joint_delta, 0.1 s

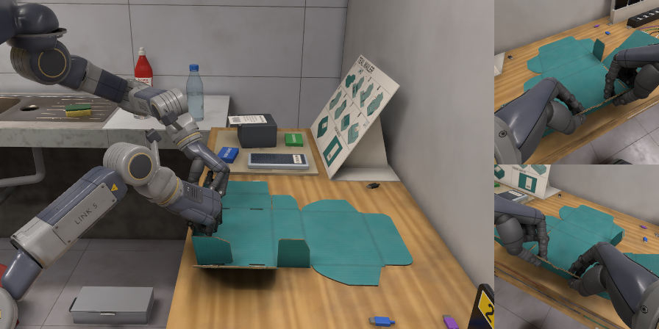R joints 47 40 -79 112 33 -72 52, 462 -39 850, -4 42 -91, 100 9 0, 4, tips 15 32 125, 23 51 126, 6 50 125, -10 40 66, -22 39 59. L joints 49 61 -91 110 47 -60 65, 466 44 852, -10 -43 -90, -99 11 6, 0, tips 16 -30 124, 22 -42 123, 6 -43 123, -10 -43 56, -22 -42 51. Torso joints 509. Base. Camera 550 -839 1335, 0 92 -40, 100 0 1

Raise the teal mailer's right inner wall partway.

R497502502498502500500496t503524491i497488495m499490494r500500497l501500497 L499494491491495502497500t501478493i497507497m499508496r500501500l500500500 B500500500
